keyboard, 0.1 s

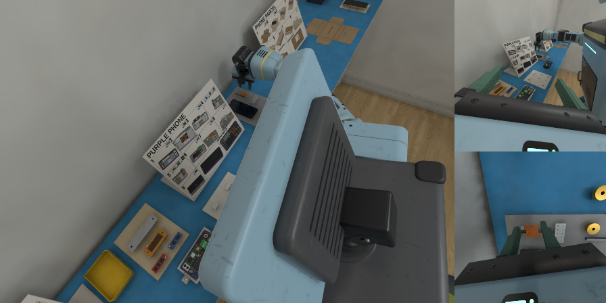R 8 861 875, 3 98 18, 93 4 -36, 41. L -187 572 -137, 8 16 98, 98 15 -11, 110. Base. Camera 1760, -9 87 49, 100 10 0

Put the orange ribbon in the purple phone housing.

R> a1 f4 s1 e2
